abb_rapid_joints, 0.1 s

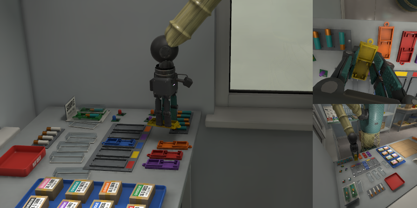R joints 141 39 4 109 -55 -41 28, 669 -449 74, 0 0 -100, 8 100 0, 35. Torso joints 512. Base. Camera 189 883 655, 34 -87 -35, -94 -35 -4
MoveAbsJ [141.3,39.5,4.2,108.8,-55.2,-41.5,27.7], vmax, fine, tool0;
g_MoveTo 35.3;
Set_torso [511.7];
Set_base [0.0,0.0,0.0];

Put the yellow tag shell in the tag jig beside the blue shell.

MoveAbsJ [139.8,33.5,2.9,107.3,-47.0,-38.1,45.8], vmax, fine, tool0;
g_MoveTo 21.6;
Set_base [-0.1,0.0,0.0];
